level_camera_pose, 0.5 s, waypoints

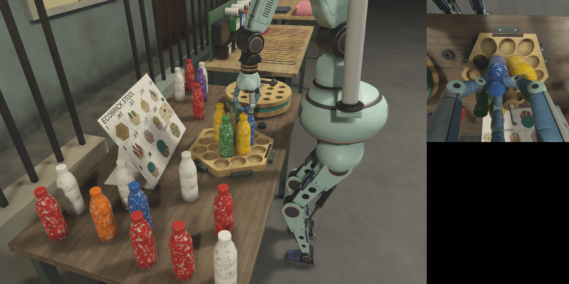R 111 541 1076, 0 100 0, -75 0 -66, 25, tips 0 -22 145, 17 10 145, -17 10 145. Base. Camera 724, -2 54 84, 100 4 0
R528635519500600500425500434025t500500500i500500500m500500500 B500500500

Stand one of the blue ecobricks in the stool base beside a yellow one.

R528635519500600500425500434029t500499500i501501500m498501500
